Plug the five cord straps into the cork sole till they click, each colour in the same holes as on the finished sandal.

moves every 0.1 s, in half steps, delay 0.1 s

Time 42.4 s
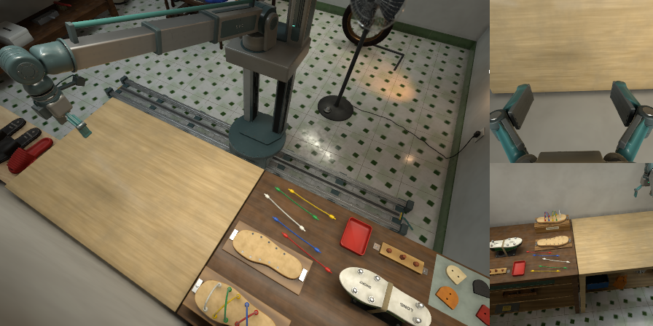C557 R368650380500600500587500450096e384600398

hold
B500502500
B500507500
B500514499
B500521499
B500528499
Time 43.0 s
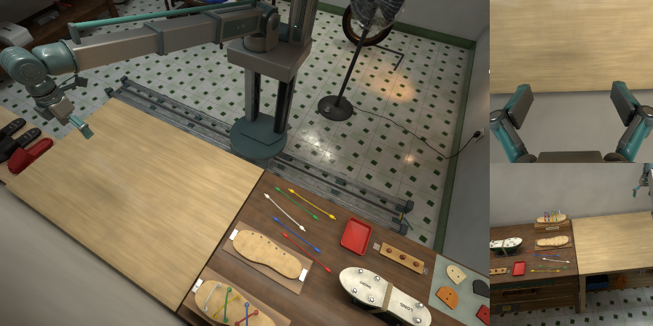C557 R372650378500600500586500450096e387600396

B500535498
B500541498
B500547498
B500552497
B500558497
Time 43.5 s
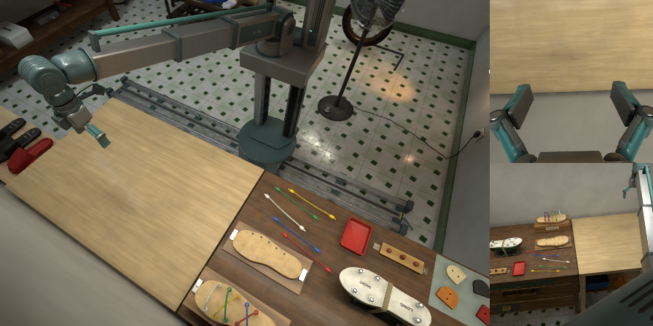C557 R389650368500600500586500449096e405600386

B500562497
B499566497
B499569496
B499572496
B499574496
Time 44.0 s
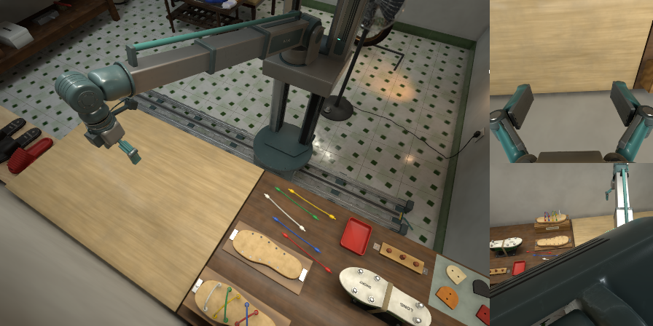C557 R417650353500600500585500448096e433600371

B499576497
B499577496
B498577496
B498576496
B498575497
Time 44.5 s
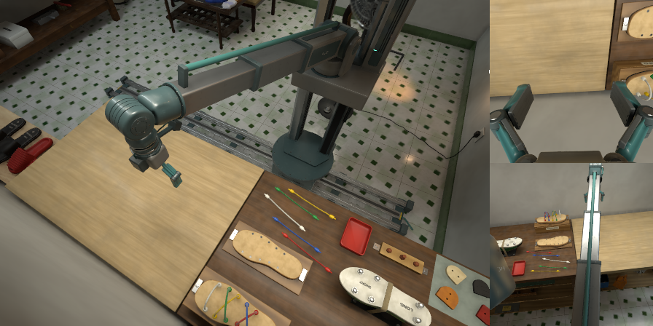C557 R449650335500600500585500447096e465600352

B498573497
B497571496
B497568496
B498564497
B498559497
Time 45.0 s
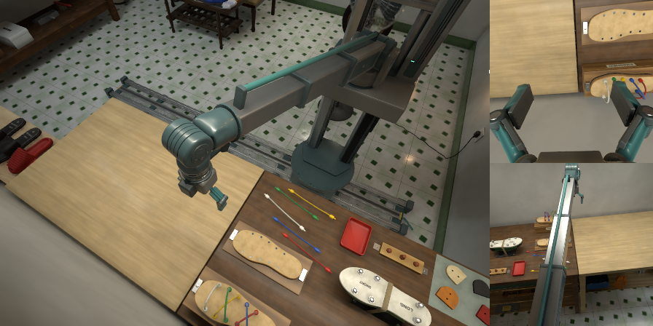C557 R478650319500600500584500446096e494600336

B497554497
B497549497
B498543498
B499537499
B499531499
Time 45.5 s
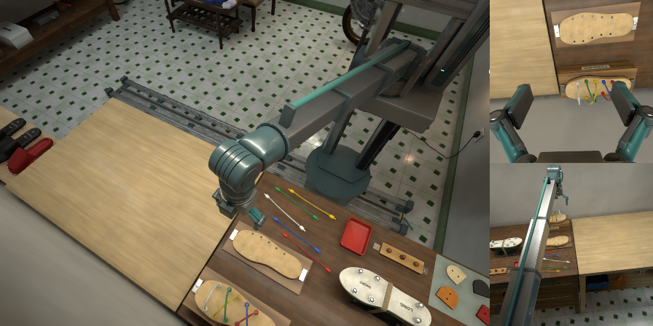C557 R497650307500600500584500445096e514600325

B498524499
B499517499
B500510499
hold
hold
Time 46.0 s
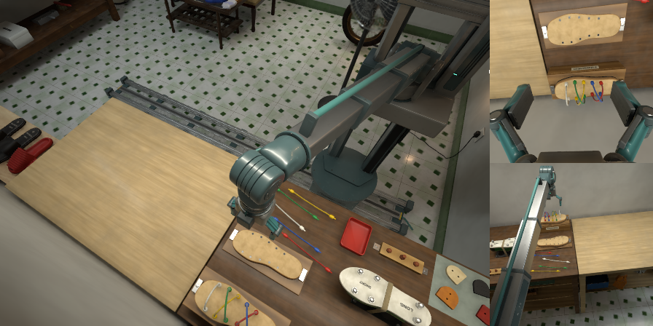C557 R504650304500600500583500445096e521600321

hold
hold
hold
hold
hold
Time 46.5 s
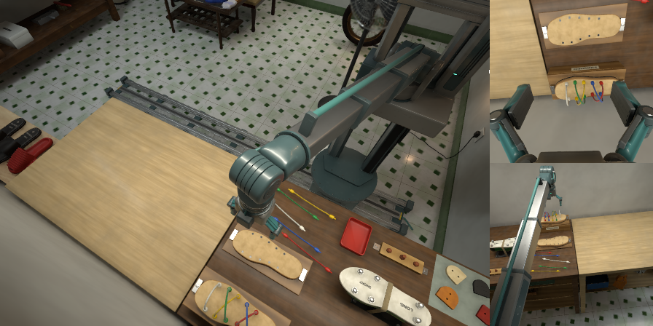C557 R504650304500600500583500445096e520600321

R510532512500520496460
R522568526499544491460
R536608541499570487460
R543628549500584483460
R548638553501590481460
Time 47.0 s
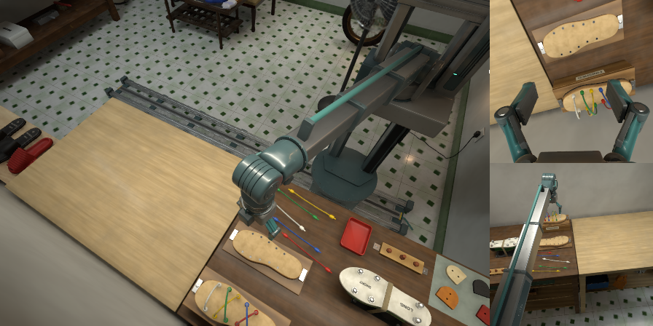C557 R509665310507600499560495420074e522613328

R548642555504594478460
R548642555507596477464
R547638552511594476500
R544626547513586477500
R536606540512572481500
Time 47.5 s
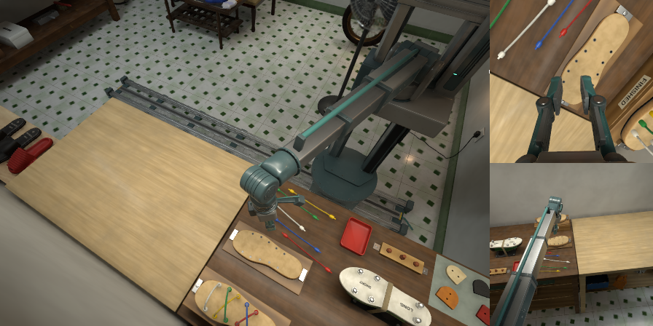C557 R519695321521598495495496400024e526641341

R522568526507548488500
R512532513
hold
hold
hold
R505512508508510507503
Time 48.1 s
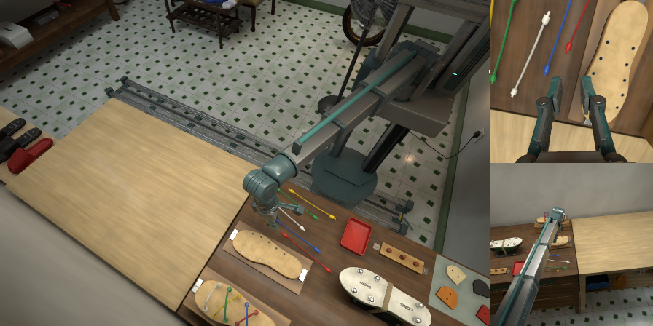C557 R522704324525597493474500403024e527649345

R512526519516522519503
R522546532525536535503
R529560543529546547503
R533570549529552558500
R533574549524548561500
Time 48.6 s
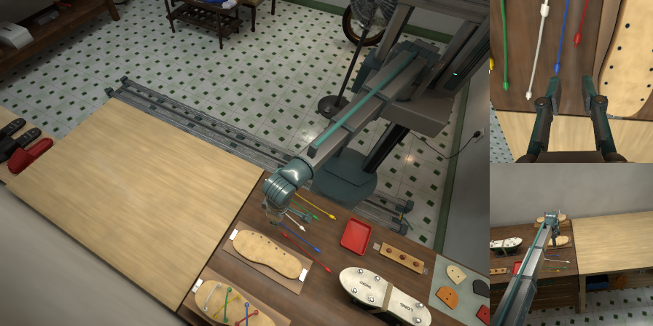C557 R526714331500600507449506414027e544656345

R523564535517534545500
R512550519508518524500
R502528507
hold
hold
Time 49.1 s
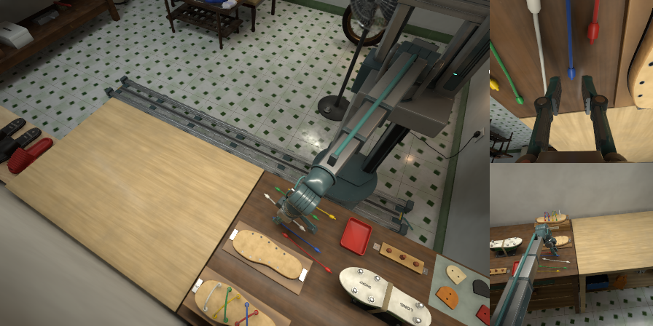C557 R529723336481597515436500423027e556666346

R501500498
hold
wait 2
R499518502
R497536501
R497546501
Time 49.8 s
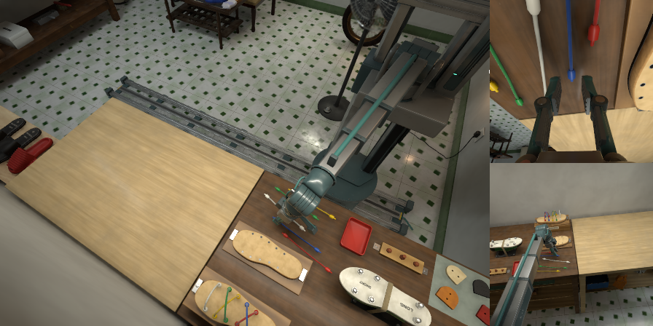C557 R529726336482597515436500423027e556668346

R498544499502500501500
R500530500
R500518500500500500473
hold
hold
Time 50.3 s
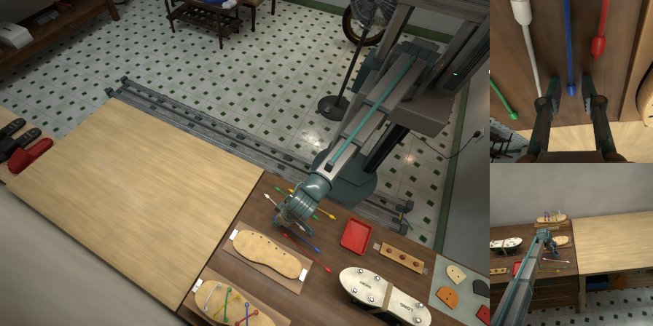C557 R529732336482597516436500423026e556674346

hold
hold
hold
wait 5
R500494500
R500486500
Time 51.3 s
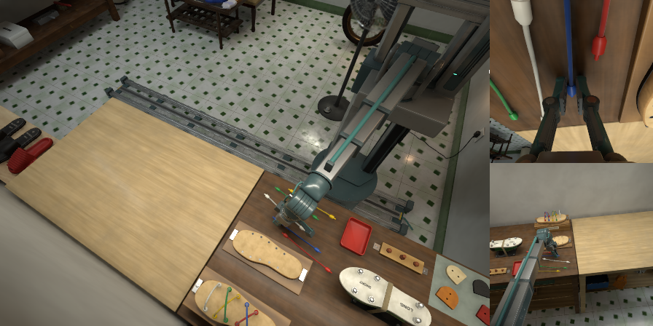C557 R529732336482597515436500423012e556674346

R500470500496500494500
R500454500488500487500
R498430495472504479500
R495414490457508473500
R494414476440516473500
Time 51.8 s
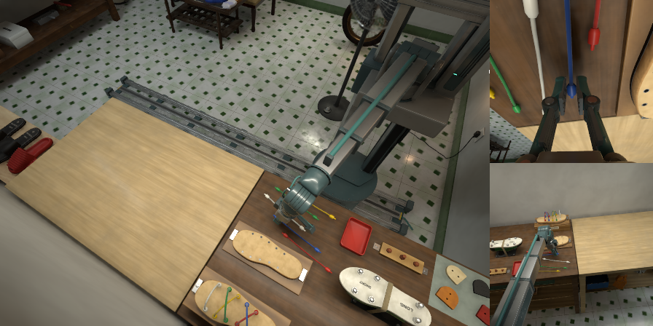C557 R529723335490599506435498424013e551663352

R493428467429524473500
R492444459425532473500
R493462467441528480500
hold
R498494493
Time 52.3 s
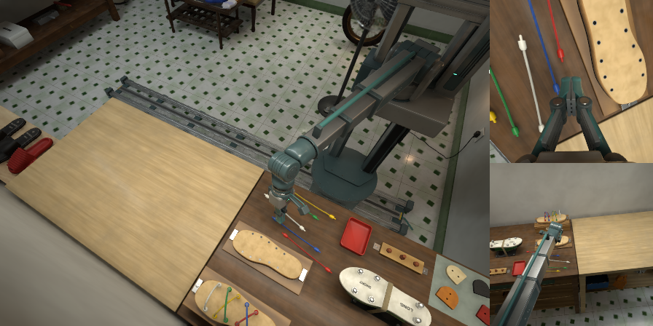C557 R527710329504592461421479442000e544657368

hold
hold
R502508507512496507526
R502518511527490513500
R503530520549482523500
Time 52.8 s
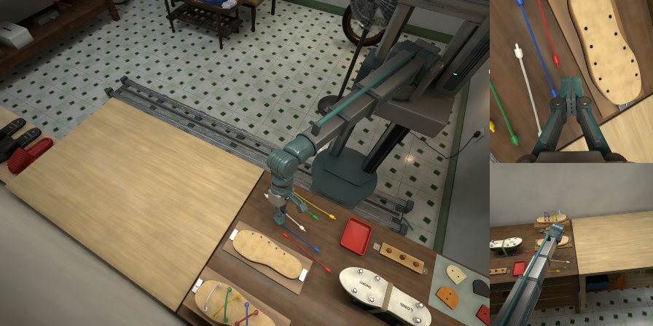C557 R528710329502593464422479441002e546657366

R503540527564478529500
R505544532573476532500
R505546532573478532500
R504546523555484523500
R501544513533490515500
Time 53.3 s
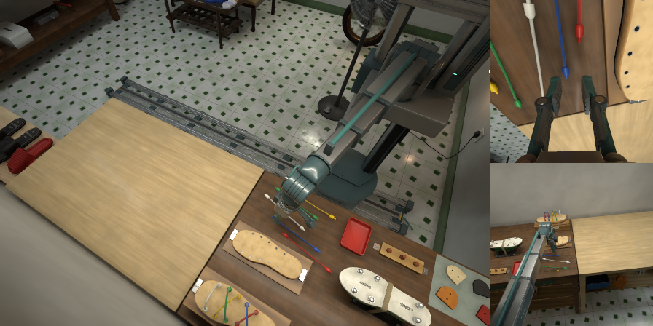C557 R529720335484598510436497423026e555662348

R500530506
hold
R500504500
hold
hold
R501518498
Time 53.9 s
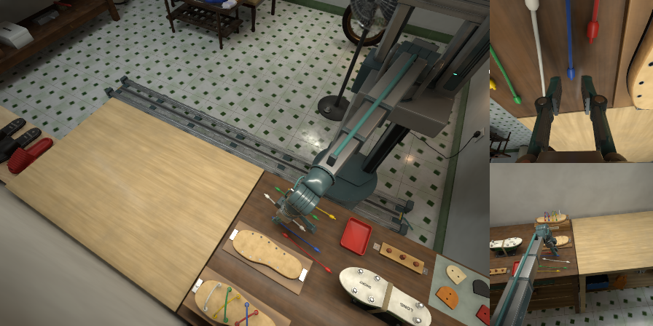C557 R528723336481597515437500422026e556666346

R501534498500502500500
R501546498
R500542500
R500530500
R500518500500500500474
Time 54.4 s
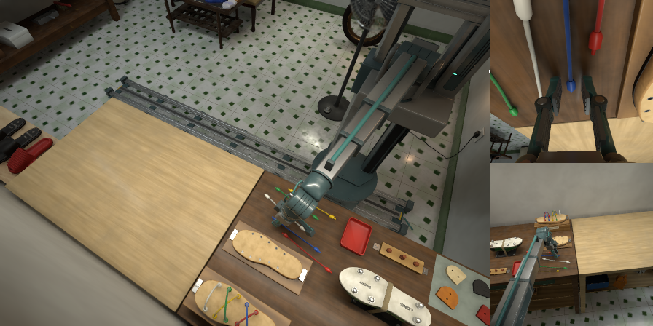C557 R529731335481597515437500423026e556673346

hold
hold
hold
hold
hold
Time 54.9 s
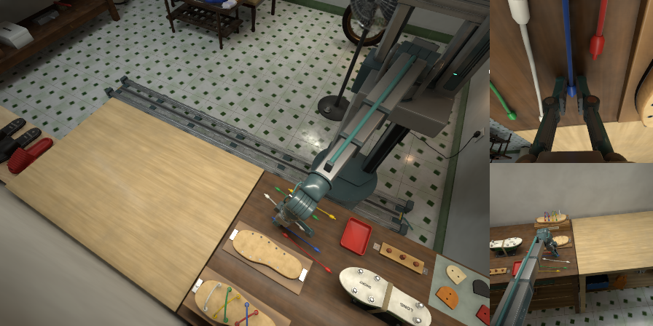C557 R529732335481597515437500423012e556674345

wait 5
R500494500
R500486500
R499470502496500494500
R497454501488500487500
R495430496473504477500
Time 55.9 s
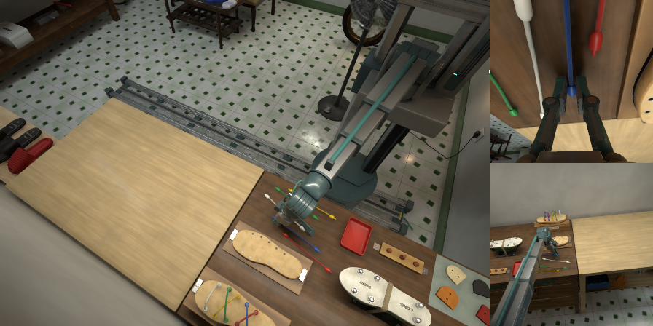C557 R529728335484598513437500423012e554670347

R495414490458508471500
R496414477440516471500
R494428466428524475500
R493442457424532475500
R492452454423538473500
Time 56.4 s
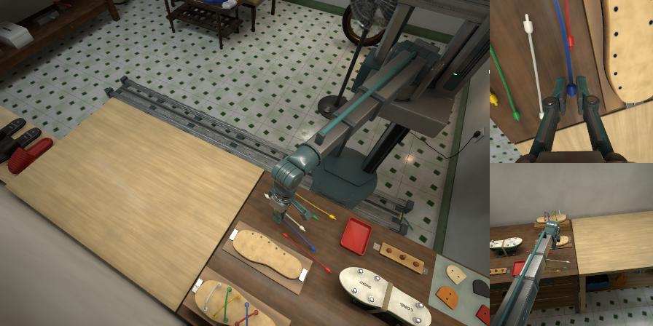C557 R527712330502596472426483435012e545657363

R492462454424542469500
R492472454426544465500
R492482454427546461500
R493494452429548456500
R491508451433550451500
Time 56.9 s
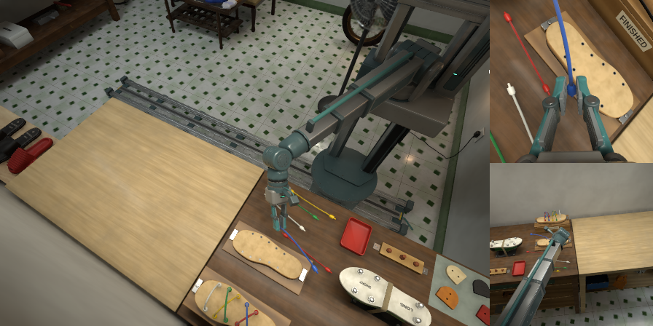C557 R526706320506566425406479474012e543666378

R491524450440548449500
R493544457457536462500
R496556464476520478500
R499554474
R501544481
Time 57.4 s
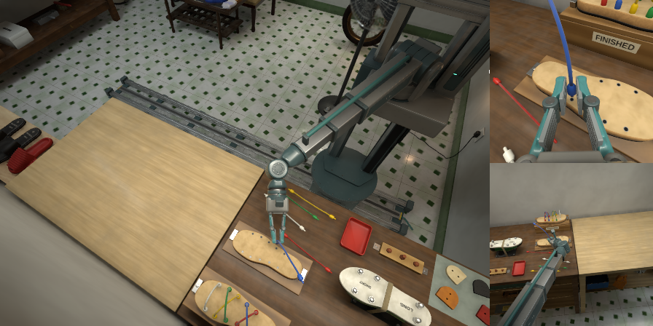C557 R524714311499540408400500501012e545686378

R502526490
hold
R500502500
hold
hold
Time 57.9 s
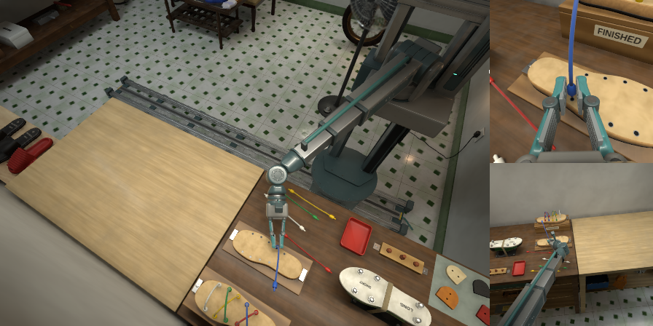C557 R525717310499540408400500501012e545689377

hold
hold
hold
hold
hold
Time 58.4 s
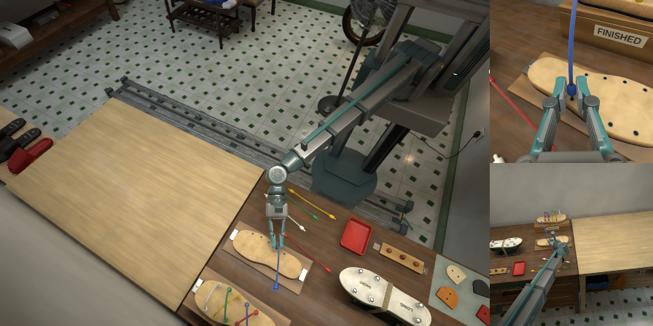C557 R525717310499540408400500501012e544689377

hold
hold
hold
hold
hold
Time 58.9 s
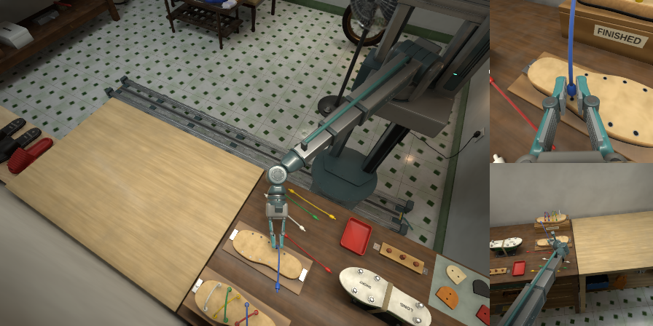C557 R525717310499540408400500501012e544689377

hold
hold
hold
hold
hold
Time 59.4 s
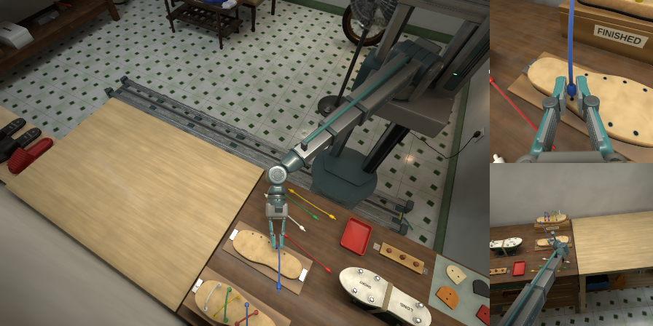C557 R525717310499540408400500501012e544689377

hold
hold
hold
hold
hold
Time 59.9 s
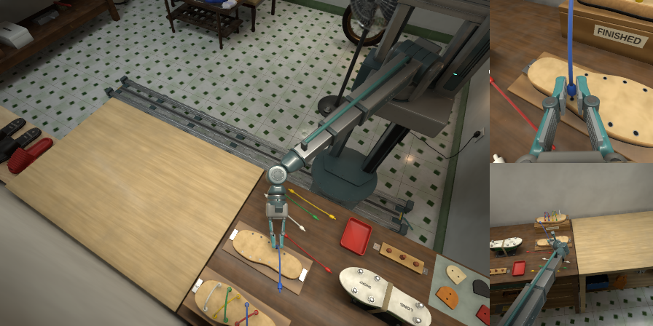C557 R525717310499540408400500501012e544689377

hold
hold
hold
hold
hold
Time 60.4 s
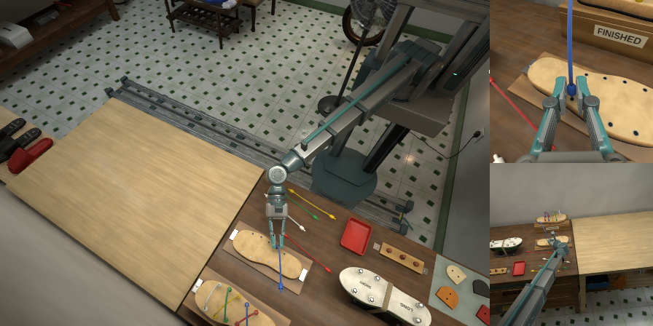C557 R525717310499540408400500501012e544689377

hold
hold
hold
hold
hold
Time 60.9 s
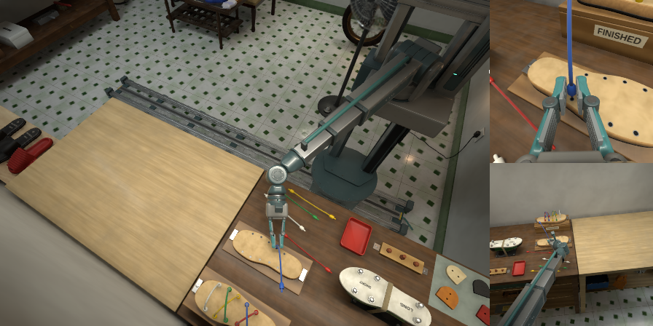C557 R525717310499540408400500501012e544689377

hold
R501504503489500500500
R500508504478500500500
R500512506472500500500
R500512506472500500500
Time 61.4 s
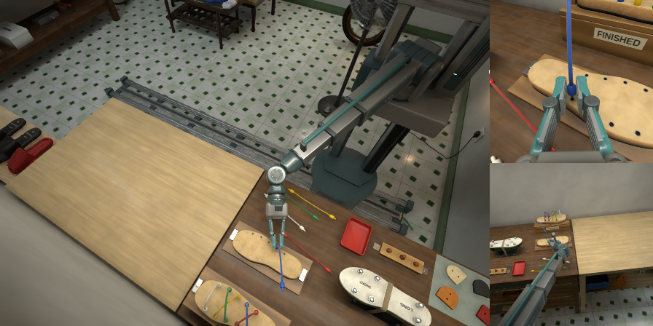C557 R525718311499531405400500501012e545694379

R499510504481500499500
R499510502
R500510500
R502512501
R502518501
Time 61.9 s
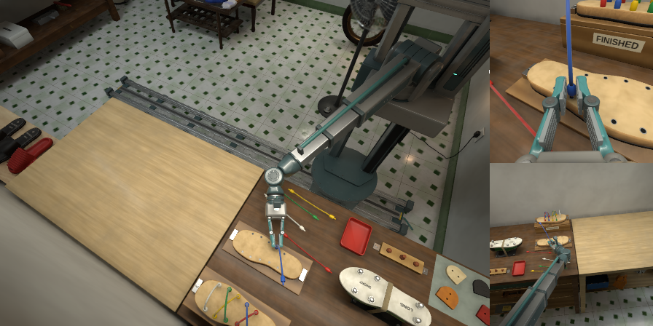C557 R525721311499523403400500501012e544700380

R500524500
R500530500
R500534500
hold
R499526497
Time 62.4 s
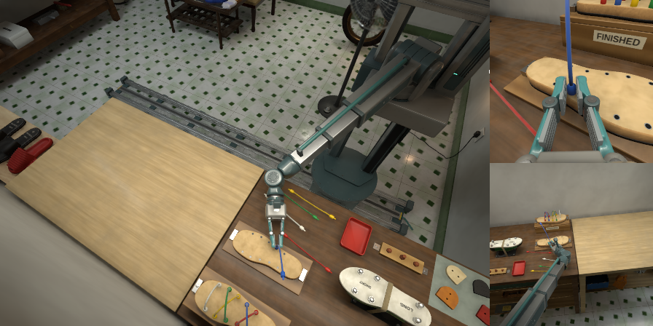C557 R525723311499521402400500501012e544703381

hold
hold
hold
hold
hold
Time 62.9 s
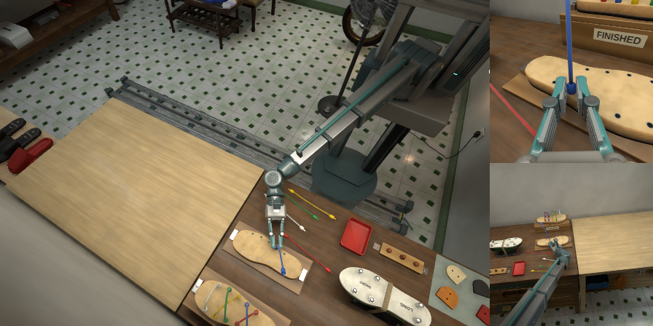C557 R525724311499521402400500501012e544704380

hold
R500506500508500501500
R500498500511500500500
R500496500511500500500
R500496500
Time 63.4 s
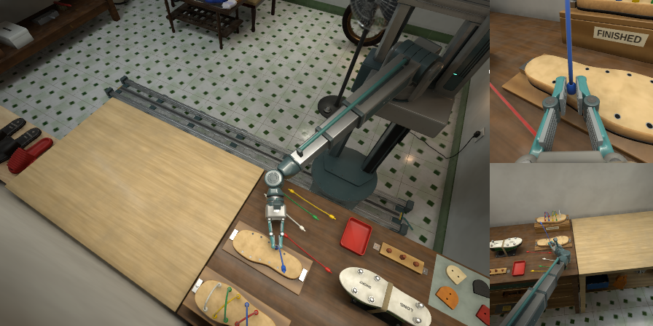C557 R525724311499525403400500501011e544701380

hold
hold
hold
hold
hold
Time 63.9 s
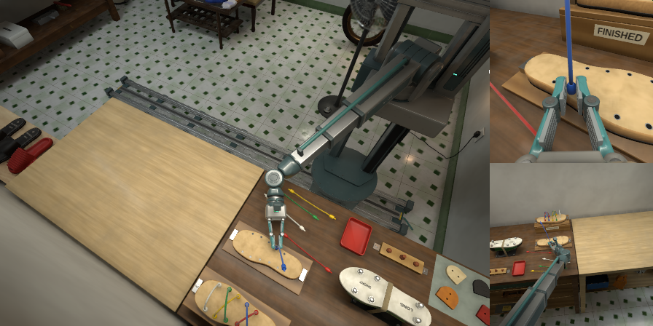C557 R525724311499526404400500501011e544701380

hold
hold
hold
R500498500500500500510
R500500500500500500506
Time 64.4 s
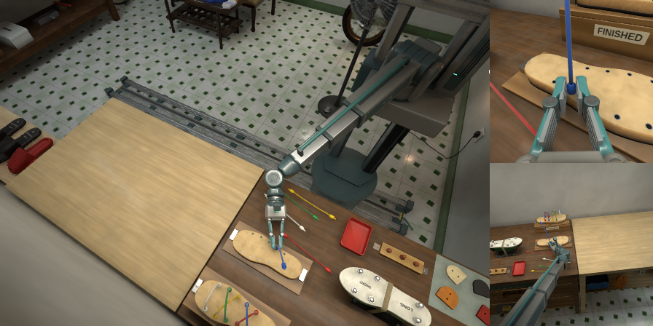C557 R525724311499527404400500501011e544701380

hold
R500502504
R499492525499498502500
R498478551496494509524
R492460555488476532500
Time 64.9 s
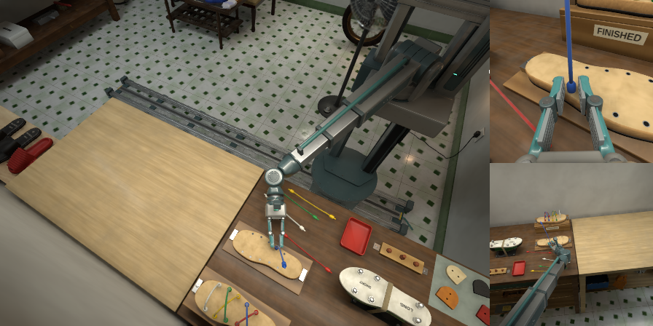C557 R524722314500526403400499500019e544699383

R485448544479458561500
R481444523469446580500
R479444509461442590500
R481446499456444592500
R481450493452448593500
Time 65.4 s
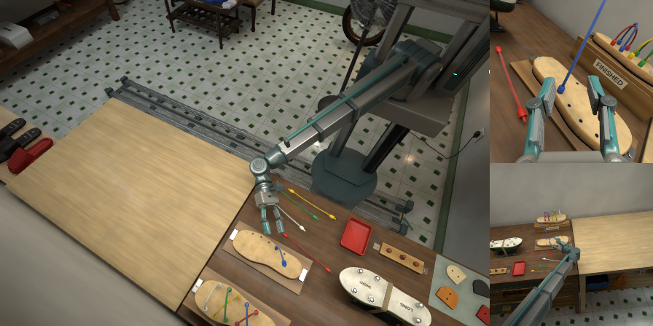C557 R521710320525511404421445473042e528697387

R484454485446452591500
R486454480440454590500
R489456472435458591500
R489458468432462589500
R492458460426466587500
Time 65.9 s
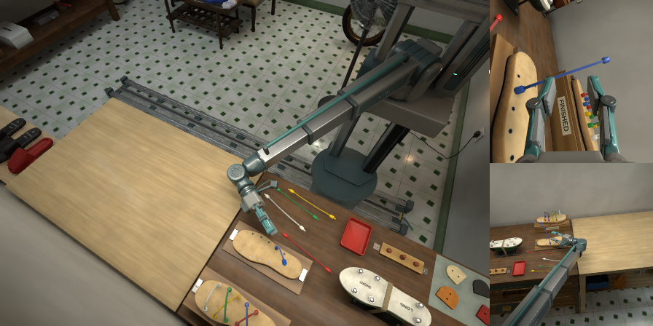C557 R518701316553498415484402492042e509696376

R492458454422470586500
R494460444418474586500
R496462438417478584500
R497464435419484576500
R498468439428488567500
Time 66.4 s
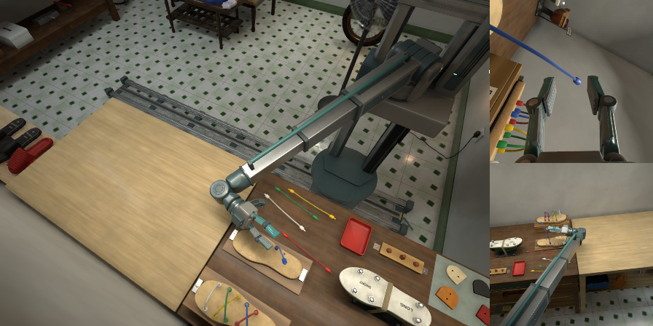C557 R517692304572492431539422549042e497692357

R499480457451494543500
R500490478474498522500
hold
hold
hold
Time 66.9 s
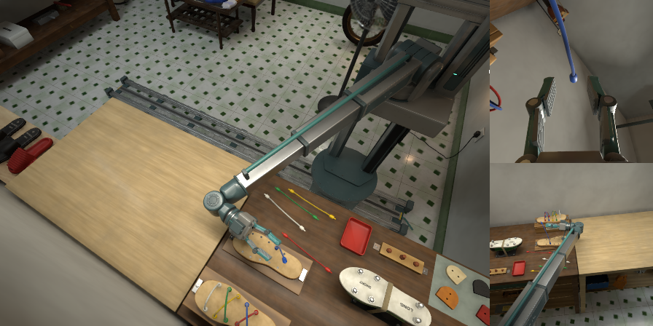C557 R517689299575491434551444566042e494690350

hold
hold
hold
hold
hold
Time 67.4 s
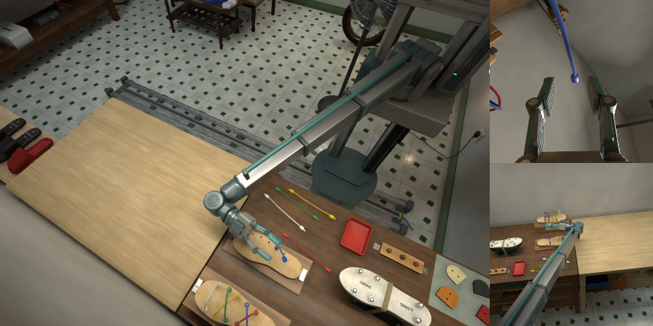C557 R517689299575491434551444565042e494690350

hold
hold
hold
hold
hold
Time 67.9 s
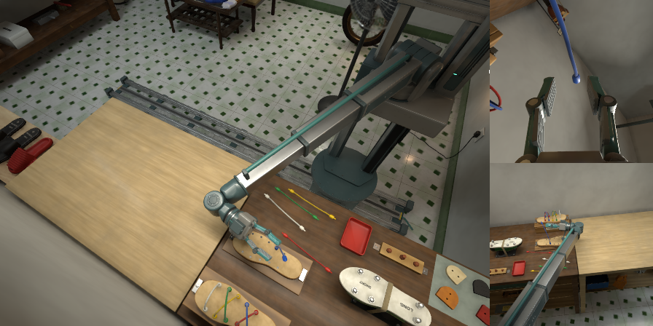C557 R517689299575491434551444565042e494690350

hold
hold
hold
hold
R517492496492498503486
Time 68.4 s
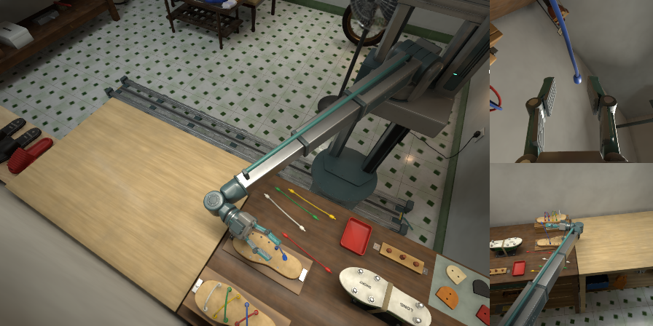C557 R517689299575491434551444565042e494690350

R533484491487498506500
R546482481487498506500
R543486478
R529492479496498500500
R516496487498500499472
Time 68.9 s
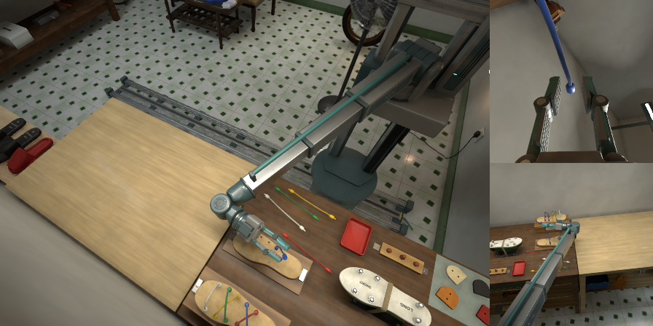C557 R524687295576489436552450569028e501689346

hold
R503500499500500500500
hold
hold
hold
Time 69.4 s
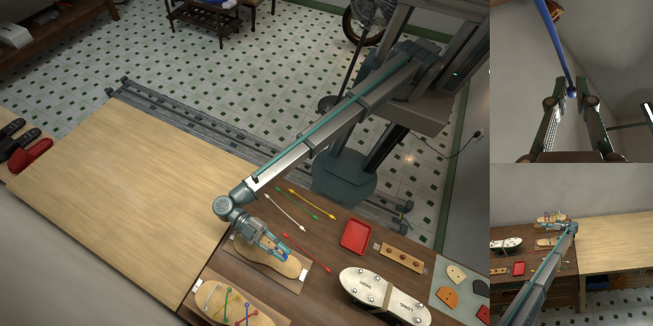C557 R525687294576489436551450570011e502689346

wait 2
R500502500503500499500
R501508498519500490500
R499516497539498481500
R500526496569498466500
R500534494590496455500
R501538492604498447500
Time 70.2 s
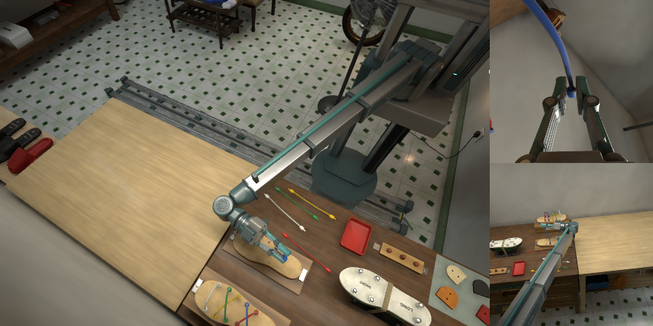C557 R525689294576496435542427554011e502687346

R502538490609502445500
R500536489611508446500
R500532489610512448500
R498530489609516450500
R497530490609520450500
